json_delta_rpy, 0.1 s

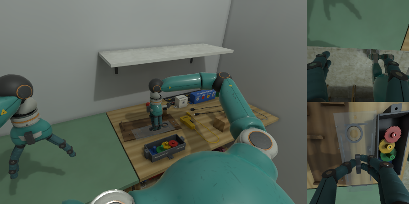R 524 -101 85, 0 1 -100, -100 5 0, 6, tips 0 -11 145, 12 12 146, -12 12 146. L 361 361 221, 0 0 -100, 0 -100 0, 126, tips 0 75 145, 12 -74 147, -12 -74 147. Base. Camera -94 239 617, 78 -41 -48, -46 -89 2

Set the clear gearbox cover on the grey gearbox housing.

{"right": {"position": {"x": -22.3, "y": -3.0, "z": 0.8}, "rotation": {"roll": -0.1, "pitch": 0.0, "yaw": 0.6}, "grip": 0.00}}
